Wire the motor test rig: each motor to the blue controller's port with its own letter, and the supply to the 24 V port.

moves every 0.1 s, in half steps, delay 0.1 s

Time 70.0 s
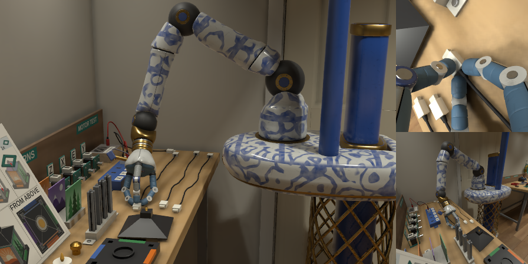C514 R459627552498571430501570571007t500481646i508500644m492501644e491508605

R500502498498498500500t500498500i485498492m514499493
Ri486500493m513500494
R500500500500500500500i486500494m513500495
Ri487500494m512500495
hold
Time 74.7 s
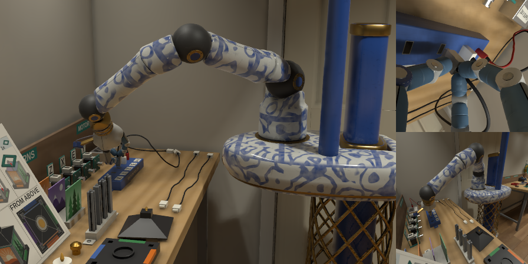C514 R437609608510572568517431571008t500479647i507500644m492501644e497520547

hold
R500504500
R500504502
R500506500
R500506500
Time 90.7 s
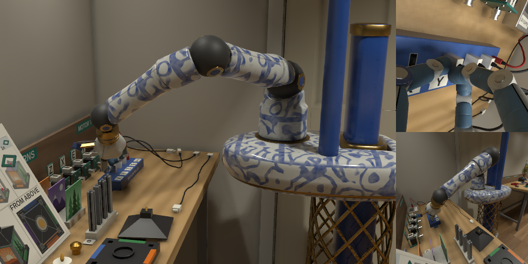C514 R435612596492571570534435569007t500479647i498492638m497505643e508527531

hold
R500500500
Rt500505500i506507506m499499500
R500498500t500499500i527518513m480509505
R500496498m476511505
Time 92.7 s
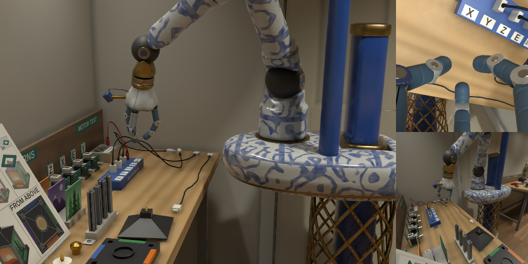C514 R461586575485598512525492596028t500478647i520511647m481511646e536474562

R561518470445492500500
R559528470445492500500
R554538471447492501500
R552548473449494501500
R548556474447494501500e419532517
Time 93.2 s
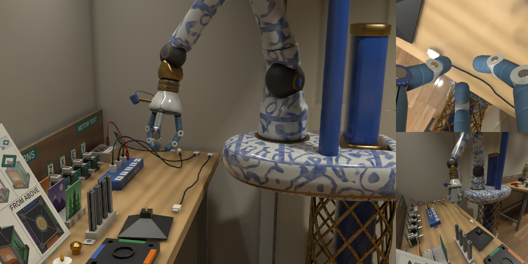C514 R477593565485592465518538591028t500478647i520511647m481511646e533471580

R542568474449494503500
R536580473453494504500
R528582474463496503500
R519576476480498501500
R513560480492500501500
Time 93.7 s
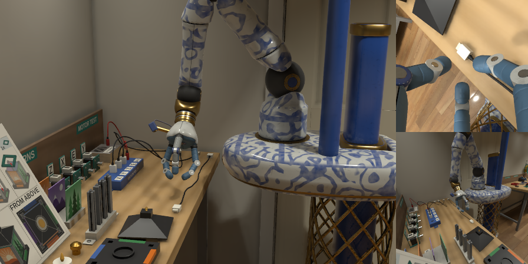C514 R487612557487572432513569571028t500478647i520511647m481511646e503490582

R508544485
R503524492
hold
hold
R499502492t500502500i498499500
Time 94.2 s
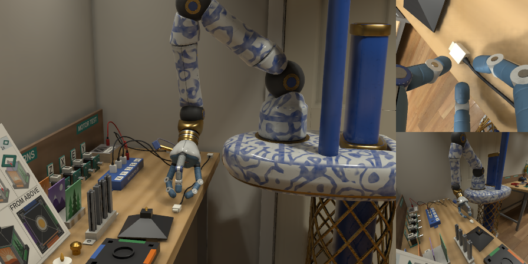C514 R488620554487571430513571569028t500478647i520511647m481511646e498496581

R498506484500502500500t500506500i495497500m504498500
R497512479500504500500
R499518478500506500500i495498500m504498500
R498518484i498499499m500499499
R499516492t500506497i493496496m506496497
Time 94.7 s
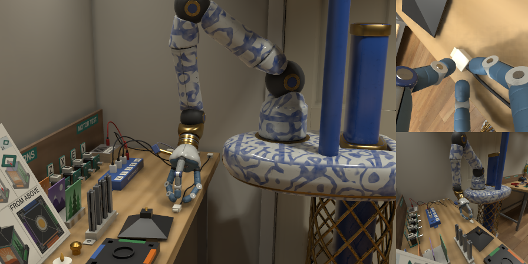C514 R488622550485571431515571569019t500484647i515508647m484510646e497498579

R501514496t500501500i499499500m501499501
R500512498t500503499i497498499m503499499
R500512498t500506497i492495496m508496496
R500512500t500498500i502502501m500502501
Rt500496502i504504503m498504504
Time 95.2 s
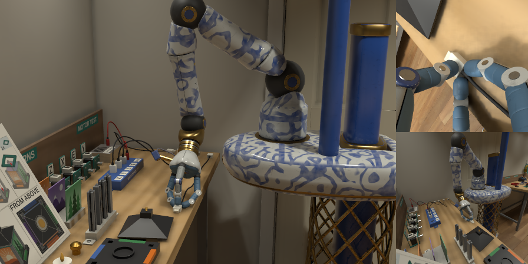C514 R488626548485570431515571569006t500489645i509503644m489504643e494503577

Rt500496502i505507504
Rt500497502i506508504m496507505
Rt500499500i506509504m495509504
Ri507510504m494510504
Rt500495500i489497496m511497495
Rt500495500i482494490m518494489
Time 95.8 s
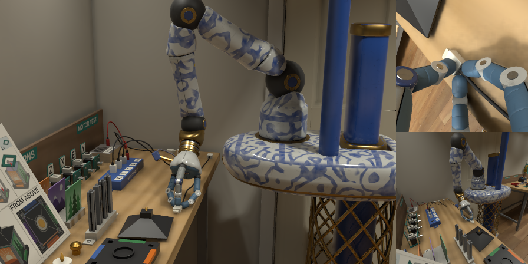C514 R488626548485570431515571569009t500484647i510503644m490503645e494502578

hold
Ri486497493m515498492
Ri487499494
Ri487500494
Rm514500493
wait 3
R500494500
R498486500
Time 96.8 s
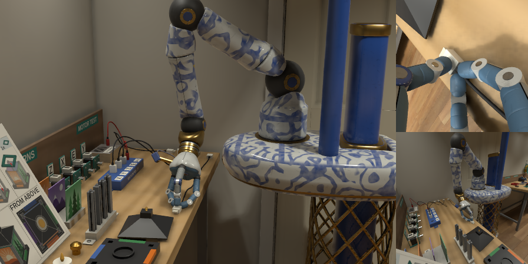C514 R488627548485571431515571569008t500479647i507500643m492500643e494503577

R496474501e519474497
R491462505502500498500
R485450508512500498500
R476444513523500495500
R470444516533498493500
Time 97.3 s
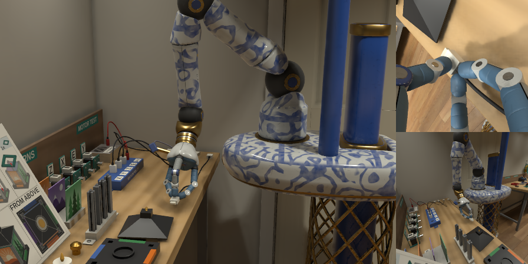C514 R486619549485573434515568572008t500479647i507500643m492500644e501493577

R461448519544498490500
R455452522548498490500
R450458523549500493500
R448466523549500493500e540496431
R449472521550498491500
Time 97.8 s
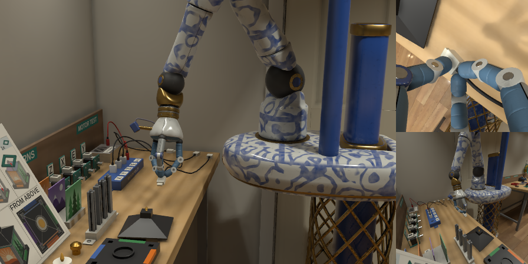C514 R476606556492593465519536592008t500479647i507500643m492500644e522478571

R453478522552498489500
R452482526552500489500
R450484525552500491500
R450488525552498491500
R450490527552498489500
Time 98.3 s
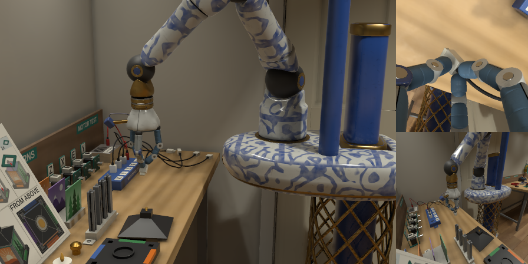C514 R461599564501599514519486597008t500479647i507500643m492500644e524490545

R448494527552498489500
R446498529552498489500
R443502532550500489500
R438508538548500490500
R436516540544498490500
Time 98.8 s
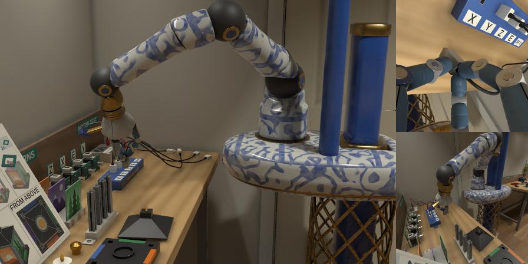C514 R448597572510584553516446583008t500479647i507500644m492500644e515510533

R440524540531498492500
R448532539517498496500
R465534534
R481534524502500502500
R490526513
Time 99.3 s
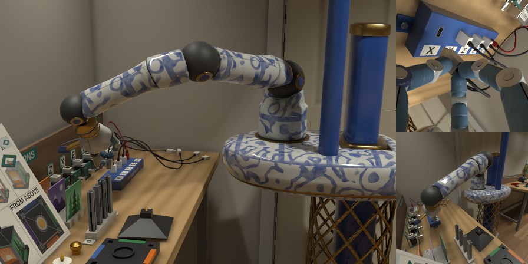C514 R433604583514568572512427567008t500479647i507500644m492500644e500533537

R497520508
R499510504
hold
hold
R502502502500496500500
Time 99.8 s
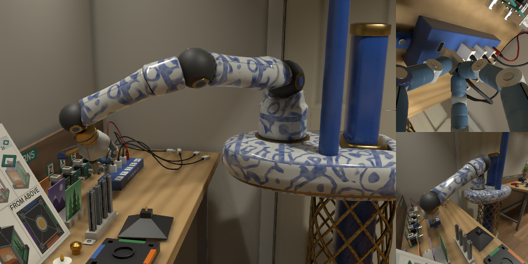C514 R432608584513568572512427567008t500479647i507500644m492500644e499535537

R503506505
R503508505502496500500
R502508502502494500500
R502506502500496500500
R502504502
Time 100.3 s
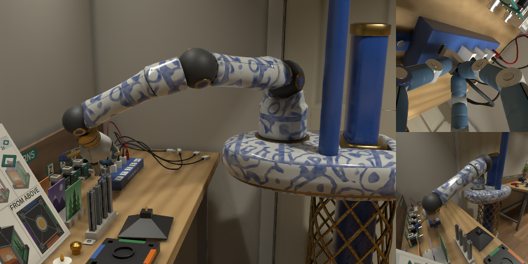C514 R433610585510567573510426567008t500479647i507500644m492500644e501535535

R500506500
R500506500
R500506500
R500508500
hold
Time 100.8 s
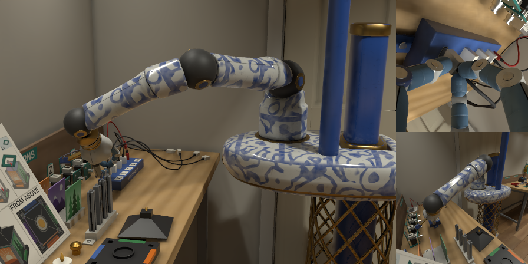C514 R433611585510568573510426567008t500479647i507501644m492501644e500535536

hold
hold
R500508500
R500512498498500500500
R500516498496500501500
R500520498494500501500
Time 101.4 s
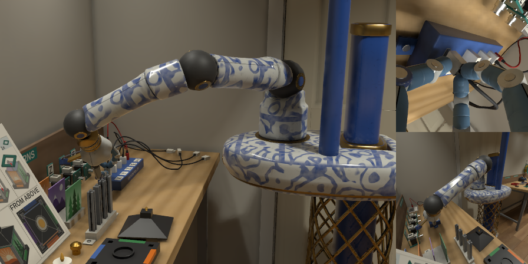C514 R433612585510568573510427567010t500479647i507504644m492504644e500536536

R498524498494500501500i487494493m514494492
R498528498494500501500i487493493m514493492
R500530498
R500526498
hold
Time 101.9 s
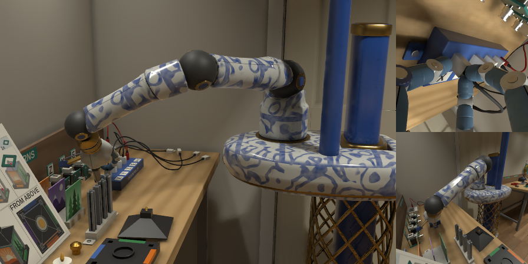C514 R432614583509570571511429569016t500479647i507511645m492511645e500536536

hold
R501510506
R503500510
R503492510
R501490508
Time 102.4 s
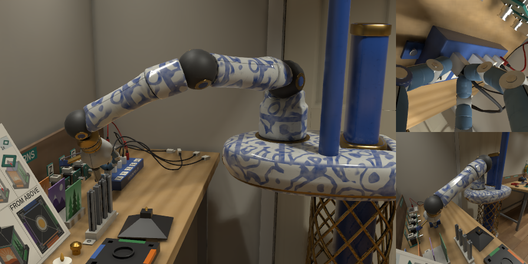C514 R433613584509570570510429570011t500479647i507506645m492506645e500535536

R499492504i487495493m514496492
Ri488498494
Ri488500495m515499493
Ri488500494m515499492
Rt500502500i506506501m497505501
R500496498t500499500i516511502m486512503
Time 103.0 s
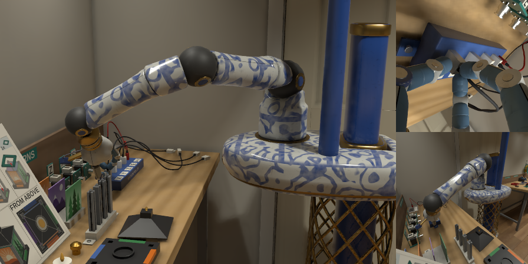C514 R433612585509571570510430570008t500479647i507502645m492502644e500534536

R500492498i518513502m484513503
R501490496i511507502m486511502
R501486494i502501500m497502500
R503476492i497498500m502498500
R506466497
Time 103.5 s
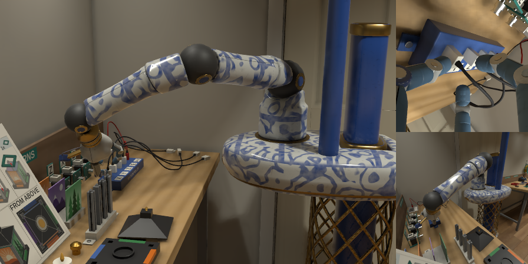C514 R433609584509571570510430570032t500478647i521512647m478513647e501531536

R519450507498500498500
R532436517499496494500
R544432532497484477500m501499500
R552436544493470461500e529428512
R557446552489464452500
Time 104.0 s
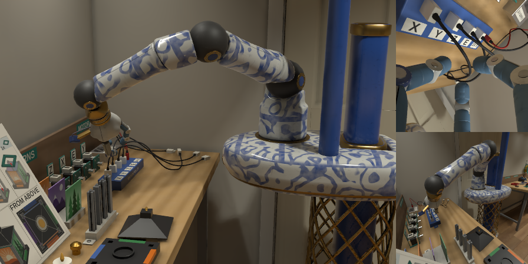C514 R442593590512572569491432573028t500478647i519511647m481511647e508515536

R557458552489460450500
R553470552487460448500
R551478552485458445500
R551486552485458447500
R549490551483458449500
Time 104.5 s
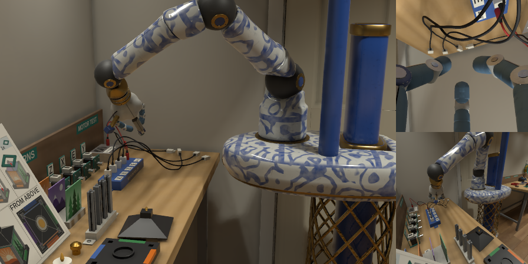C514 R456586603519572566440455567028t500478647i519511647m481511647e512501544

R550496549481458449500
R548500549481458449500
R548504547481458449500
R546508547479458449500
R546512547477458450500
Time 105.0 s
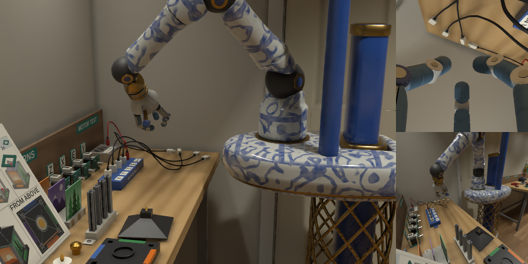C514 R470586617529572563406507535028t500478647i519511647m481511647e512490559

R546516547475458450500
R546520547472458452500
R546526547472456452500
R546530547472458454500
R546534547472458454500
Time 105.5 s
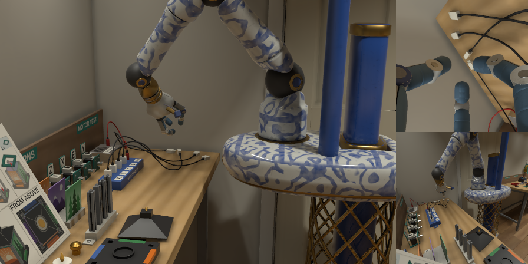C514 R482591629536572559413548494028t500478647i519511647m481511647e510487568

R546542549472460456500
R546550549470460457500
R548560549471462460500
R548568547474466466500
R541570540483480479500
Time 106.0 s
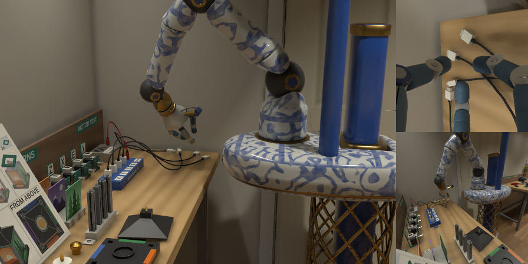C514 R496607643544571555451571449028t500478647i519511647m481511647e500493582

R532564533493492493500
R521550523
R514534514
R505516507
hold
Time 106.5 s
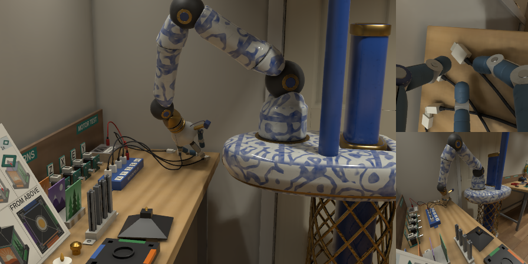C514 R501619649545571555456571445028t500478647i519511647m481511647e494501585

hold
hold
R505502507500502500500t500505500i496497500m505497500e496506497
R509508511
R510514516500502500500t500505500i496497500m505497500
R512520518500504500500t500504499i495497498m505497498
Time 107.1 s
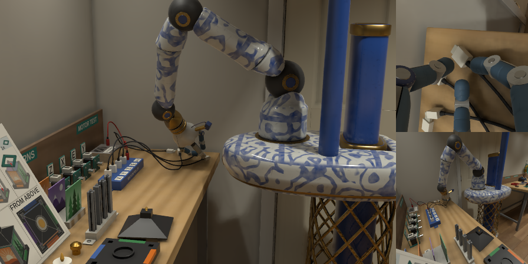C514 R502620651545571554455571445020t500482647i516509647m485509647e493503585

R510520514t500512495i486492493m515492492
R505516507t500501500i499500500m501500500
R504512503m497502502
R502512502
R502512500
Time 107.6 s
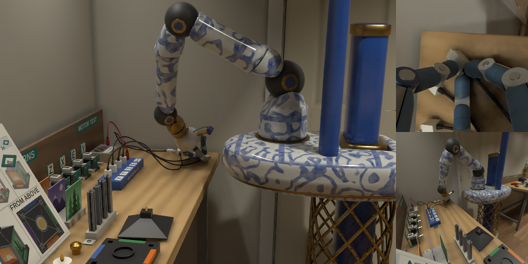C514 R504625653546571553454571446012t500485646i512507646m488507646e490508587

R500512500
Rm498503501
Ri502504502m498505502
Ri502506503m497507502
Rm497508503
Rt500494500i489497496m511497496
Ri480493489m520494490
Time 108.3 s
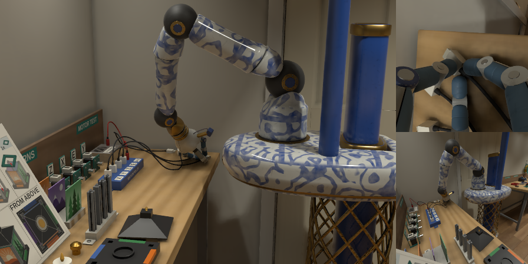C514 R504626653546571553454571446010t500484647i511503645m489503645e489509587

Ri481494490m518494491
Ri485497492m514498493
Ri486499493m513500494
Ri486500494
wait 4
R500494500
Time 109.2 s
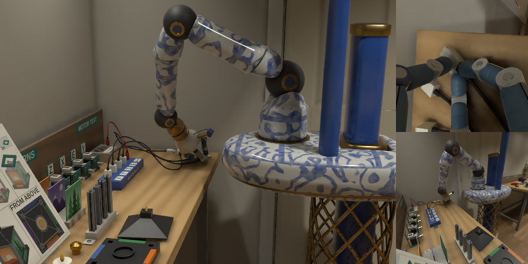C514 R504627653546571553454571446008t500479647i508500644m492500644e489509587

R498486498
R494472497
R489458494
R478444487496500501500
R465432479488498502500
